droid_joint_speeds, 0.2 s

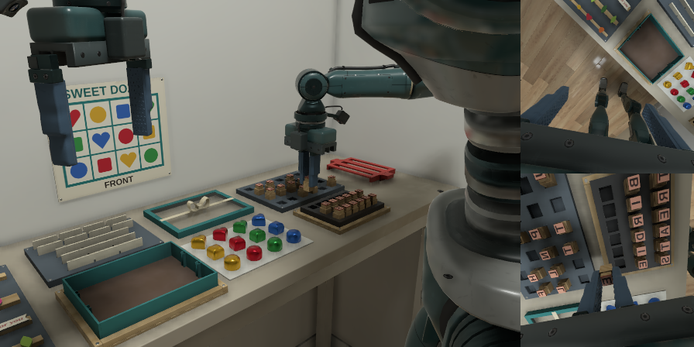R joints -16 53 -1 116 49 -90 -39, 303 -382 77, 0 -1 -100, -87 49 -1, 17. L joints 88 47 -83 120 -89 95 -107, 383 162 296, 0 0 -100, 0 -100 0, 110. Torso joints 508. Base. Camera 91 515 398, 32 -89 -32, -94 -34 -1

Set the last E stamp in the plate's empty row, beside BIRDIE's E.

[-0.15, -0.09, -0.11, 0.18, -0.19, 0.06, 0.18, 1.00, 0.00, 0.00, 0.00, 0.00, 0.00, 0.00, 0.00, 0.00, 0.000, 0.000, 0.000, 0.00]
